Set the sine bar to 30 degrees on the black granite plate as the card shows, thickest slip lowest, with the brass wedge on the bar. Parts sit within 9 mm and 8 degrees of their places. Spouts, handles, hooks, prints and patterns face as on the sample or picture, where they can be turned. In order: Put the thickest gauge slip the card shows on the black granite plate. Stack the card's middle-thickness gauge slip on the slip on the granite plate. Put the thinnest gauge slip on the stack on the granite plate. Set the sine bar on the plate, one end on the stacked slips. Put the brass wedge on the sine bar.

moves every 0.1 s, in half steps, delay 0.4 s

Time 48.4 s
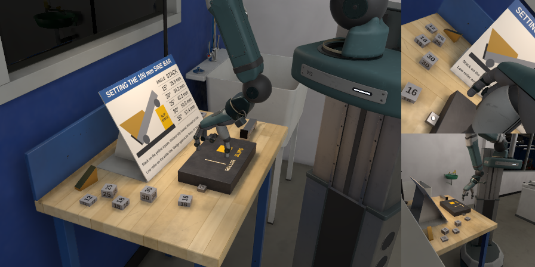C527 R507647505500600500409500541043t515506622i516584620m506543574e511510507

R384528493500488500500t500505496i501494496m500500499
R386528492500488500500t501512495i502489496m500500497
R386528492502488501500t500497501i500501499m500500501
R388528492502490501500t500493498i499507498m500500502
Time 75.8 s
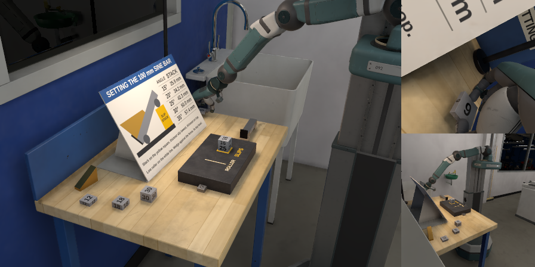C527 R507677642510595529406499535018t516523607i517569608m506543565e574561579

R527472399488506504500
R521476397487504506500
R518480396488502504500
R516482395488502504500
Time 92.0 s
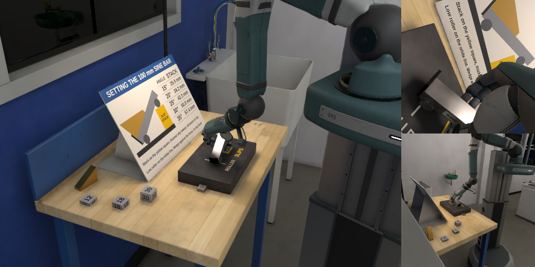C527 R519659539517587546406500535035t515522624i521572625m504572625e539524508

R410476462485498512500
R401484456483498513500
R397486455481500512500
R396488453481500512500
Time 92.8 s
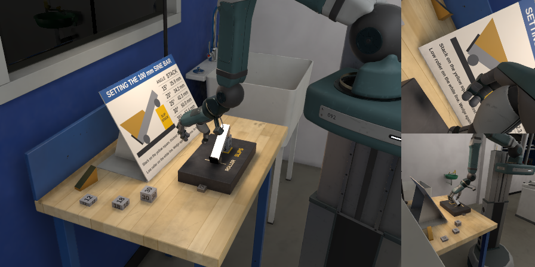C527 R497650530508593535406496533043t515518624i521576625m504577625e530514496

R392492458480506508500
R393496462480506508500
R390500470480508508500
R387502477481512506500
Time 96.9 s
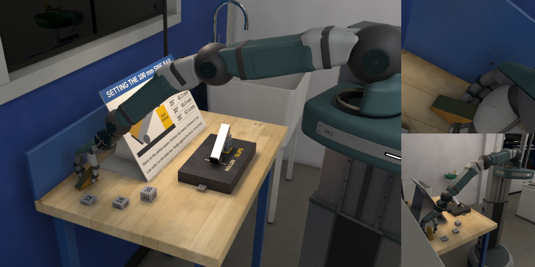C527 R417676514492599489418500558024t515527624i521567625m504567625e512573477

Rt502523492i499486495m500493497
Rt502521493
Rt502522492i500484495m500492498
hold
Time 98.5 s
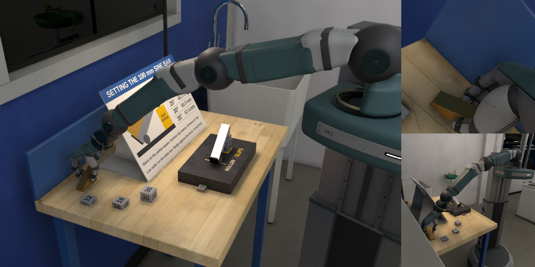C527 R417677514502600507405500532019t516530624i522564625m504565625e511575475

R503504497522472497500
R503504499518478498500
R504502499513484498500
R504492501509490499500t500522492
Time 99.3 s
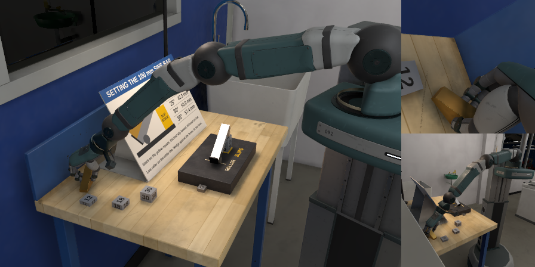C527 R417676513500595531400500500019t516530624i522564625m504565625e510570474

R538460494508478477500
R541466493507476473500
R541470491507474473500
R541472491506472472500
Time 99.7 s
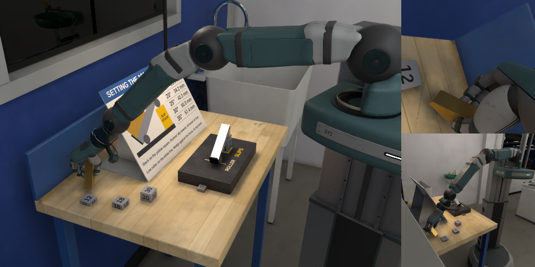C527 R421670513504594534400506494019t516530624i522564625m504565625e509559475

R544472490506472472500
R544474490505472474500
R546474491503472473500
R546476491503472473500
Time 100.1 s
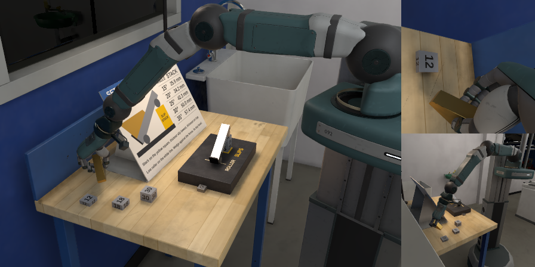C527 R429664511513591540405523479019t516530624i522564625m504565625e509551475

R545476493500470475500
R545476493500470475500
R547476493498470476500
R548478496498470476500t500522492m501492496
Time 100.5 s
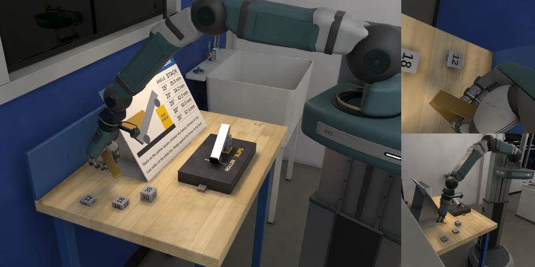C527 R438660510521586546417540462019t515530624i522564625m504565625e509543474

R549480498496470475500
R551480499493470476500
R553480500493470476500
R554482502491470478500
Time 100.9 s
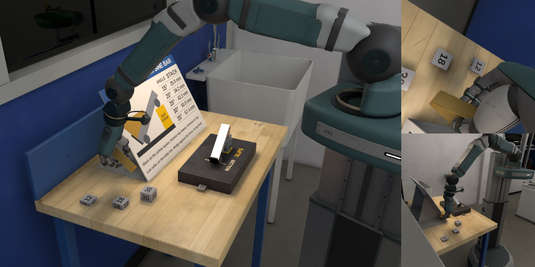C527 R447655508524582551435553446019t515530624i522564625m504565625e511537474

R554484504491472478500
R554486509489472477500
R555488511486472478500
R557490514485472478500
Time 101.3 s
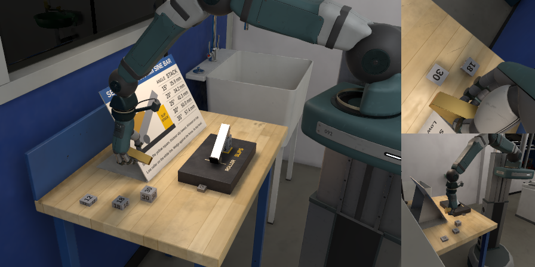C527 R458652508526580554458560432019t514531624i522564625m504566625e512532475

R556490516484472479500t503522493
R557492520481474481500
R556494522479474482500
R555498524477476481500
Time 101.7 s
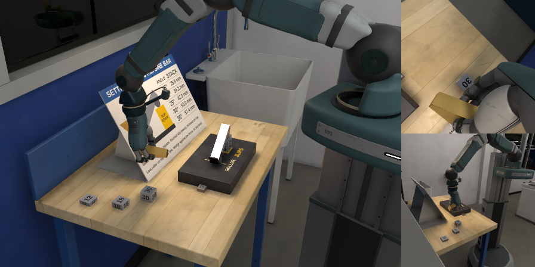C527 R471649511528581552485557419019t513531623i522564625m504566625e514530479

R555498526474476482500
R556500526474478484500
R556500528472478488500
R556500528470480487500t504522492
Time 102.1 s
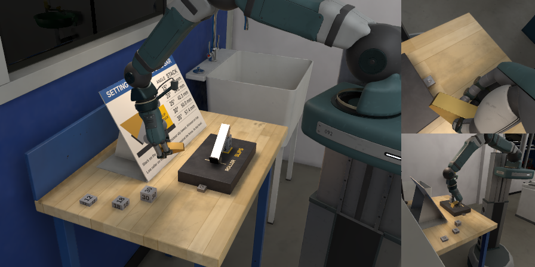C527 R481648515529584547506547412019t514531624i522564625m504566625e516531483

R551500529468482489500
R549500528469484491500
R544500524470486494500
R536498519476490496500
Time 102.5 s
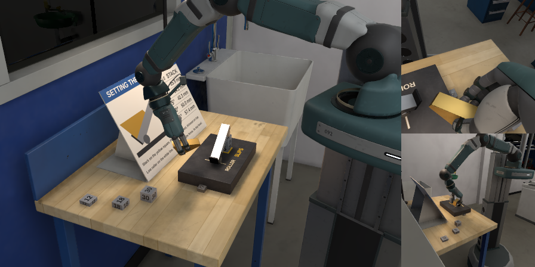C527 R493649520530589535524528407019t514530624i522564625m504566624e519535489

R528500512482494498500
R514498507
hold
R499498497500500500500
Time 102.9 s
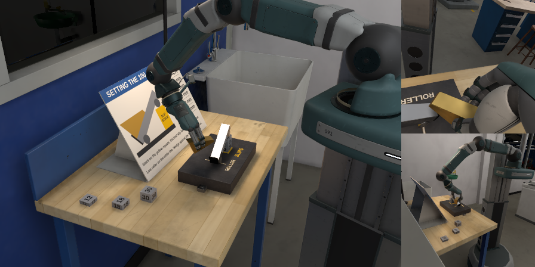C527 R503650526533593519536506407019t515530624i522564625m504565624e523542497

hold
B499500501
B495500506
R500496500 B486500516
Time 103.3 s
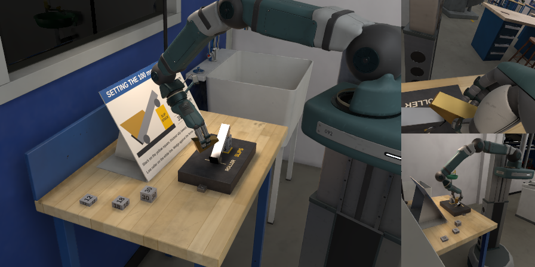C527 R506650527533593514537501407019t515530624i522564625m504565624e525545499

B476499528
R502496501 B465499540
Rt504523492m500492498 B456498549
B447497558
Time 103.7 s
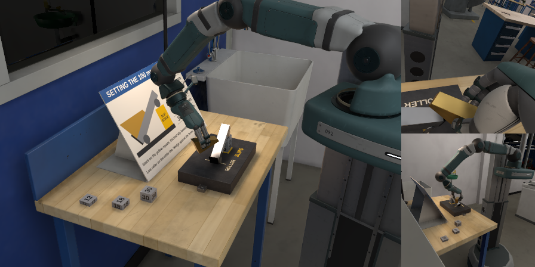C527 R506650527533593514538501408019t515530624i522564625m504565624e525545499

R500498500 B440496568
B435496572
B431495577
R500496500 B429495580
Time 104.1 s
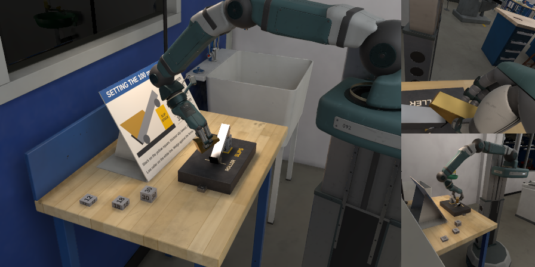C527 R507650526530593519551501414019t515530624i522564625m504565625e531545502

B427494582
B428495580
B430495578
B434495573
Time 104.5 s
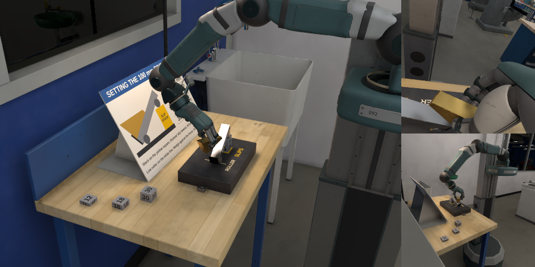C527 R510650527526593524567501425019t515530624i522564625m504565625e536545507

B439496569
B446496560
B454497550
R499498497 B463498541
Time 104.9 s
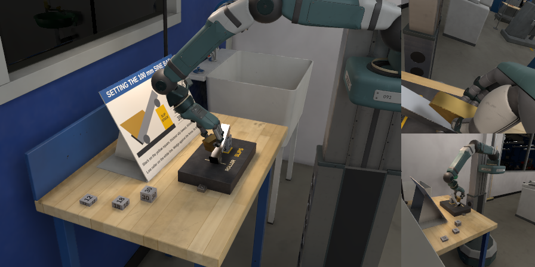C527 R513650529520593530582501442019t515530624i522564625m504565625e543545515

B473498528
B483499519
R501498498
R500498500
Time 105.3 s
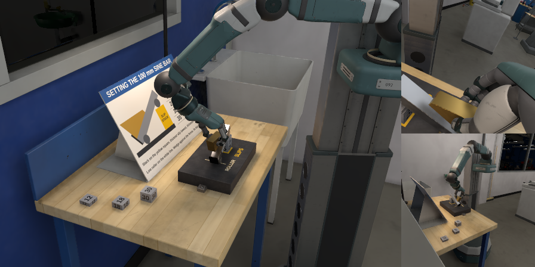C527 R515650530515593533590501457019t515530624i522564625m504565625e547545522

hold
hold
hold
hold
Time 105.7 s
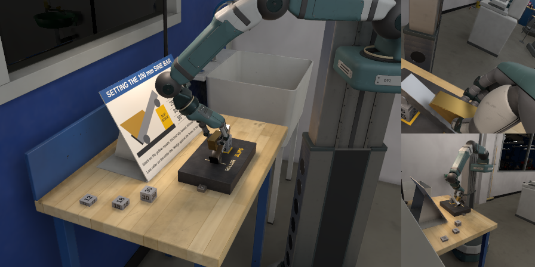C527 R515650532514593533592501461019t515530624i522564625m504565625e548545525

hold
hold
hold
R503496497
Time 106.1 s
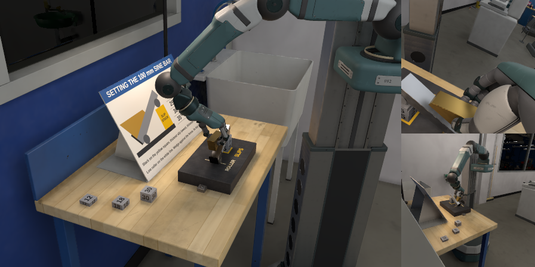C527 R515650531513593533592501461019t515530624i522564625m504565625e548545525

R511494481500496500500
R520490461500490500500
R532486435503486499500
R540482417503482499500
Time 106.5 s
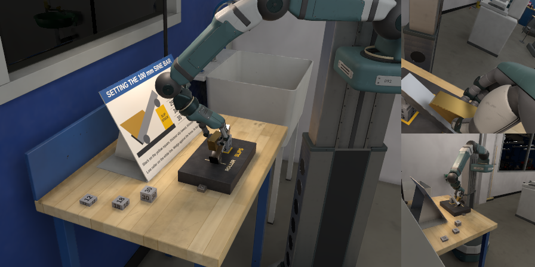C527 R515650531513593533592501461019t515530624i522564625m504565625e548545525

R549480405503478499500
R551478399503474499500
R553478398503474499500
R553478398503472499500
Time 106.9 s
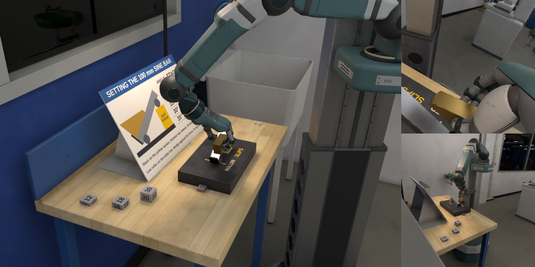C527 R521648519511593536595501470019t515530624i522564625m504565625e550539516

R552478400503472499500
R552478400503472499500
R552478402503472499500
R552478400503472499500
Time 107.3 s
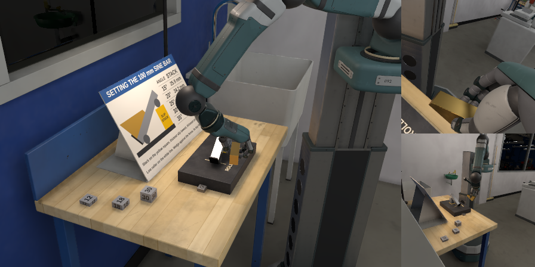C527 R530645500505592539599501486019t515530624i522564625m504565625e554533503

R551478399503472499500
R551480399503474499500
R551480399502474501500
R551480399502474501500
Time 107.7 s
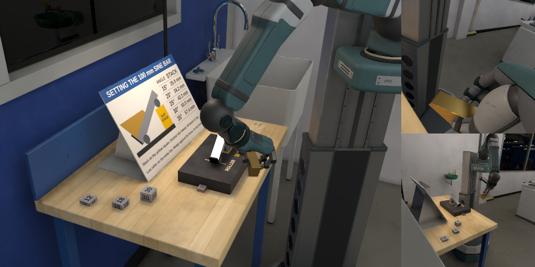C527 R541641479497591541600501507019t515530624i522564625m504565625e563529487

R552478400504476501500
R552478400504476501500
R551478399502478501500
R549480398502478501500
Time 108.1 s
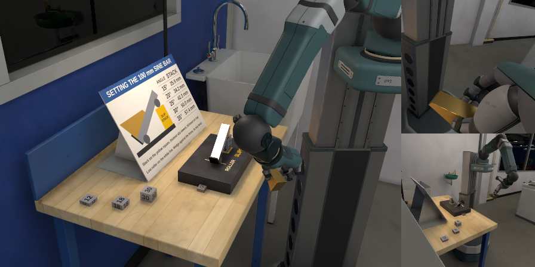C527 R552636455487590542596501528019t515530624i522564625m504565625e577530469

R547480404502480501500
R543482413502484501500
R535486430502488501500
R527490448500490500500
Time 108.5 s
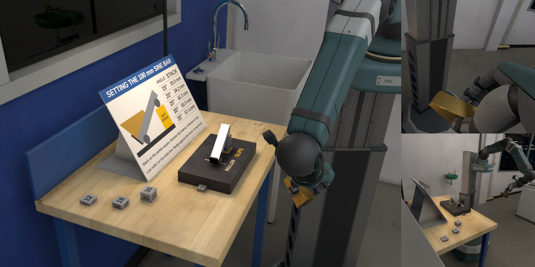C527 R562633437480589542591501542019t515530624i522564625m504565625e585534461

R514492473
hold
R499498502
hold
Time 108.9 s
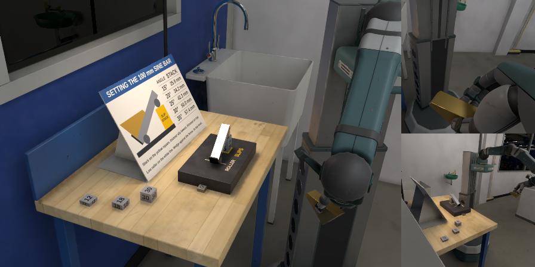C527 R570630419475588540585500553019t515530624i522564625m504565625e596546452

hold
hold
B504500500
B517500500
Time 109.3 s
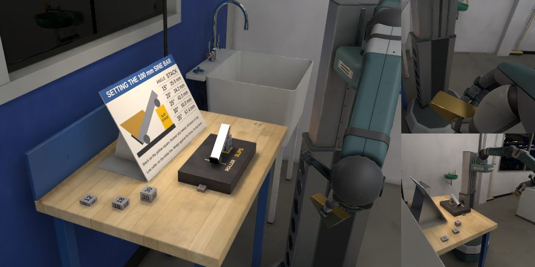C527 R571629418474588540585501553019t515530624i522564625m504565625e596547452

R499498497 B533500502
B546501508
R501502490502500501500 B550501511
B546501509
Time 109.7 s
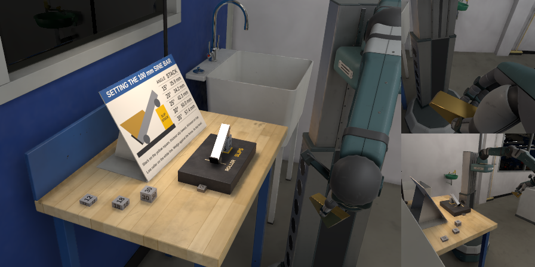C527 R569629417475588540585501552019t515530624i522564625m504565625e595547450

B532501508
R500494506 B515501507
B501501500
B493502486
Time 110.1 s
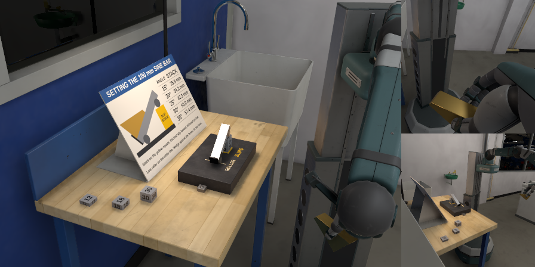C527 R569630399475588541585500552019t516530624i522564625m504565625e595547436

B488502470
R496498501 B484502457
R495498502 B480502448
B477503440
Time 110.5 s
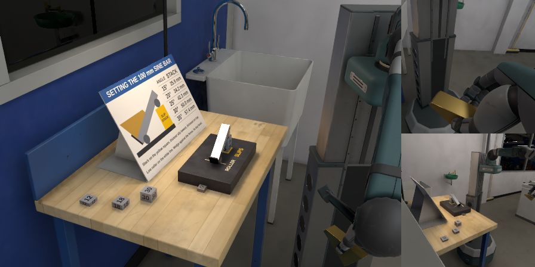C527 R571629393474588540585501553019t516530624i522564625m504565625e597547427

B474503432
R499496502500502500500 B471504427
R497498501 B469504423
B467504420
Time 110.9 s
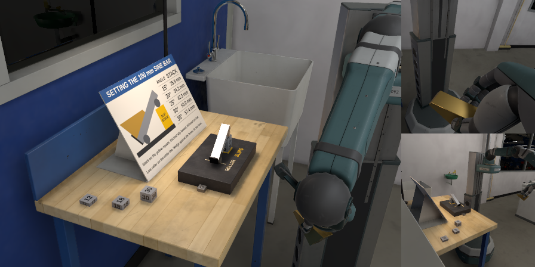C527 R556630408479588543590500543019t516530624i522564625m504565625e588547437

B466504420
B465504419
B466504419
B468504422
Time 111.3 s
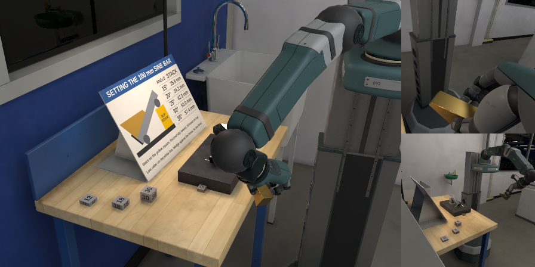C527 R532630444491588547598501518019t516530624i522564625m504565625e569548467

B470503427
B472503433
B474503439
R503496497500500500500 B477503446
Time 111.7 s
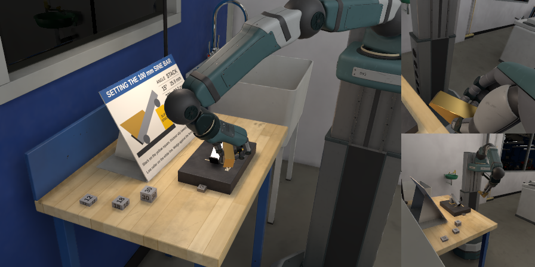C527 R519629484502588548600501494019t516530624i522564625m504565625e560548497

B481502456
B486502467
R500498494 B491502477
B495502487
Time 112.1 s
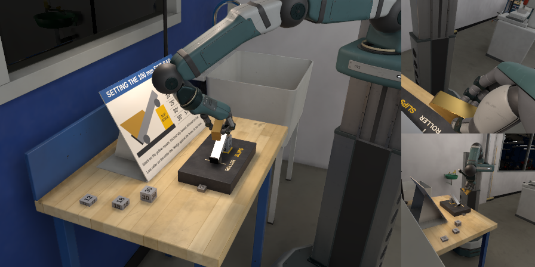C527 R515629517511588547597501476019t516530624i522564625m504565625e558548522

R500498494500498500500
hold
hold
hold
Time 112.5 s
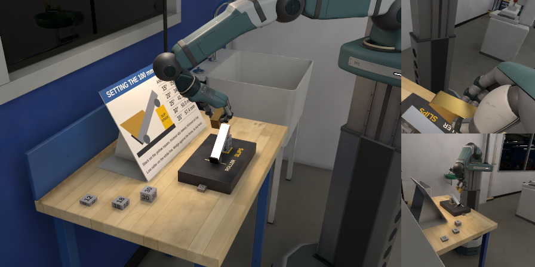C527 R516629529514588546595501470019t516530624i522564625m504565625e558547531

hold
hold
hold
hold
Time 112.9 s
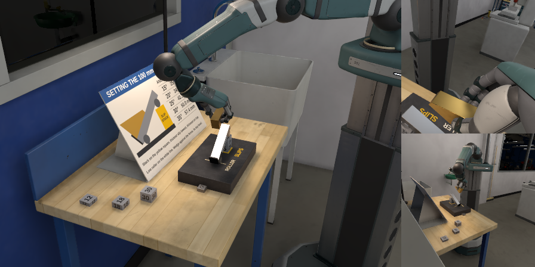C527 R516629529514588546595501470019t516530624i522564625m504565625e559548531

R500498500 B500500500
R500506500e500508500
R500522500t502523491i498484495m501492497e501524498
R500538500e502538501
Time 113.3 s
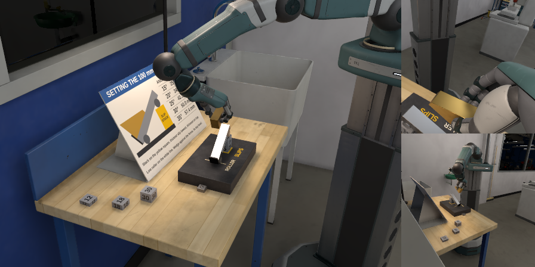C527 R516629529514588546595500470019t516530624i522564625m504565625e558548532

R500550500e500550500
R500548500e501548498
R501540498e501542498
R503538499e500538500
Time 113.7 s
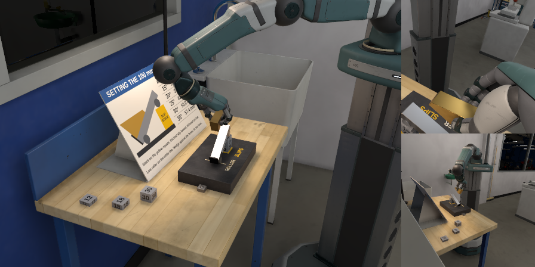C527 R516633529514588546595500470019t515530624i521564625m505565625e558550532

R502538501e500538500
R500536500e502538501
R500524500e502528501
hold
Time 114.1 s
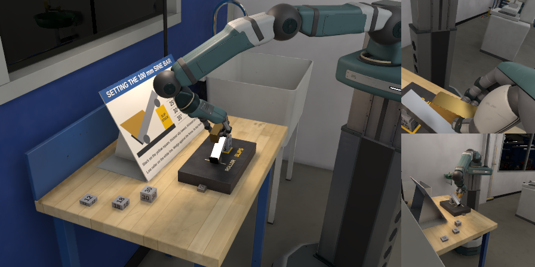C527 R516644529514588546595501470019t515530624i520564625m505565625e558562532

R500496500
hold
hold
hold
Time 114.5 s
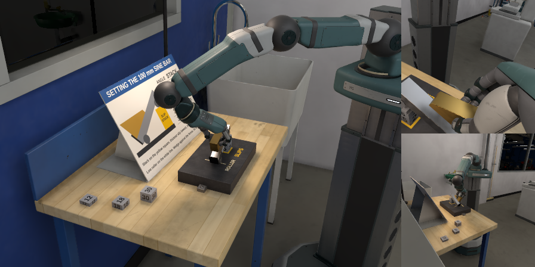C527 R516650529514588546595501470019t515530624i520564625m505565625e559568532

R500518500503502499500
R500534500505504498500
R500538500
R500526500
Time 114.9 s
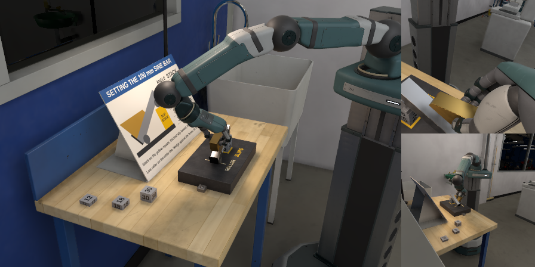C527 R516649529514588546595500470019t515530624i520564625m505565625e559568532

R502514501500500500500
R502508501t502517494i500488496m500494498
R500504500t501506499i500496499m500498500
Rt500499500i500501500m500501500
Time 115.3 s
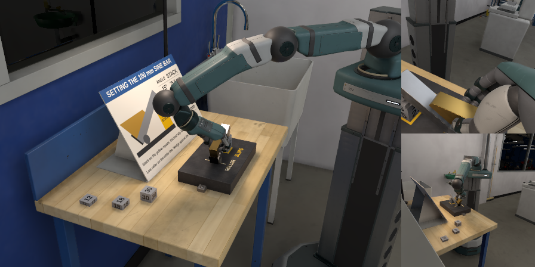C527 R516656529516587547595500468019t515530624i520564625m505565625e558576532

Rt500498500i500504500m500504500
Rt500497499i500505500m500505500
hold
Rt500498500m500501500
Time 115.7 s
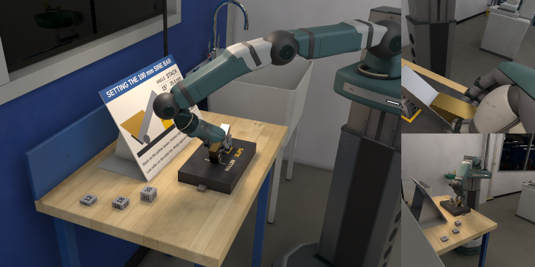C527 R516657529516587547595500468020t515529624i520564625m505565625e558578532

Rt500498500i500501500
Rt500498501m500500501
hold
hold
